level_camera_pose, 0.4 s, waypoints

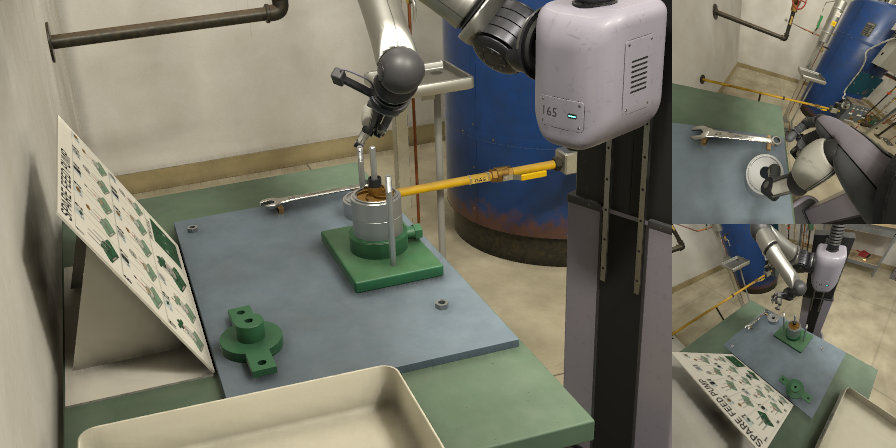R 0 505 1451, -46 88 10, 22 0 98, 24, tips 13 16 91, 13 67 92, 5 37 63, -8 33 56. Base. Camera 658, -3 41 91, 100 8 0
R500626613454588510522500598024t500500500i500500500m500500500r500500500 B500500500

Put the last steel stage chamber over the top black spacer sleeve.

R500626613454588510522500598019i501492500
